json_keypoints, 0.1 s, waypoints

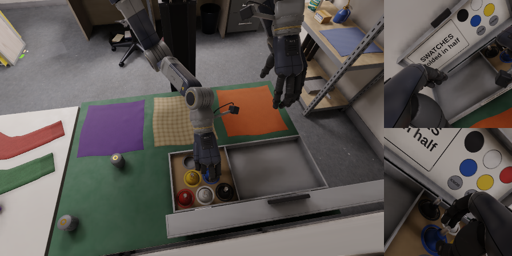R 604 29 57, 29 0 -96, 96 1 29, 28, tips 15 25 124, 23 68 125, 6 68 125, -9 39 64, -21 39 59. L 458 212 254, 0 0 -100, -100 0 0, 96, tips 15 12 123, 21 -106 124, 4 -106 125, -13 -107 122, -28 -104 102. Base. Camera 798 -57 638, -53 7 -84, 14 99 -1
{"right": {"points": [569.0, 29.0, 171.9, 580.9, 29.3, 50.1, 626.6, 29.7, 63.9], "thumb": [14.8, 25.4, 124.2], "index": [23.3, 67.8, 125.2], "middle": [6.0, 68.4, 125.0], "ring": [-9.5, 39.5, 64.4], "little": [-21.0, 38.9, 59.1]}, "left": {"points": [458.6, 212.0, 373.7, 400.4, 211.7, 253.8, 516.4, 211.7, 253.6], "thumb": [15.1, 12.0, 123.1], "index": [21.1, -105.7, 124.2], "middle": [4.0, -106.2, 125.3], "ring": [-12.5, -106.9, 121.5], "little": [-28.1, -104.4, 102.2]}, "base": [0.0, 0.0, 0.000]}

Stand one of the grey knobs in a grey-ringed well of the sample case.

{"right": {"points": [569.9, 29.5, 187.1, 567.5, 29.2, 61.4, 639.9, 29.7, 82.6], "thumb": [14.8, 9.4, 124.2], "index": [23.3, 84.8, 125.2], "middle": [6.0, 84.4, 125.0], "ring": [-9.5, 39.4, 64.2], "little": [-20.7, 38.9, 59.3]}, "left": {"points": [458.5, 211.3, 373.8, 400.3, 211.1, 253.9, 516.3, 211.1, 253.7]}, "base": [-0.2, 0.0, 0.000]}
